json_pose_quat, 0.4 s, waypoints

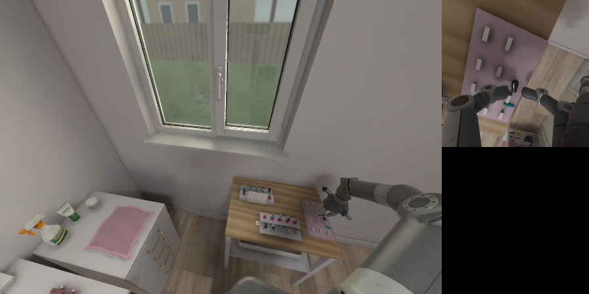R 646 -240 31, 1 -1 -100, 44 -90 1, 21, tips 0 -24 158, 30 125 157, 0 21 161, -30 122 160. Base. Camera 20 187 890, 74 28 -62, 35 -94 0
{"arm": {"position": [0.646, -0.240, 0.031], "rotation": [0.006, 0.974, 0.226, 0.002], "gripper": 0.021, "thumb": [0.000, -0.024, 0.158], "index": [0.030, 0.125, 0.157], "middle": [0.000, 0.021, 0.161], "ring": [-0.030, 0.122, 0.160]}, "base": [0.000, 0.000, 0.000]}

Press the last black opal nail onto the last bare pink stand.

{"arm": {"position": [0.646, -0.239, 0.010], "gripper": 0.007, "thumb": [0.000, -0.018, 0.158], "index": [0.030, 0.124, 0.158], "middle": [0.000, 0.012, 0.160], "ring": [-0.030, 0.124, 0.157]}}
